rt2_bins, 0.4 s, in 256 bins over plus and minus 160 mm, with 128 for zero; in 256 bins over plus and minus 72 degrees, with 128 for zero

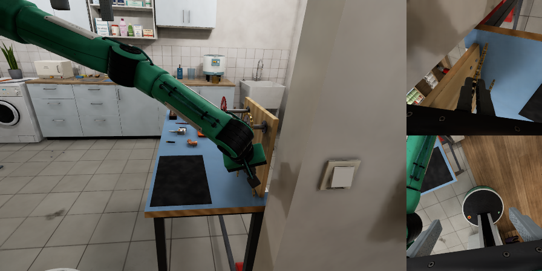R 500 33 1403, 0 0 -100, 0 -100 0, 110. L 837 225 996, 35 54 -77, -92 5 -38, 7. Camera 724 -326 1350, -7 91 -40, 100 9 3

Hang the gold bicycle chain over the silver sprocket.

0 128 128 128 128 128 128 0 125 143 126 134 128 127 255
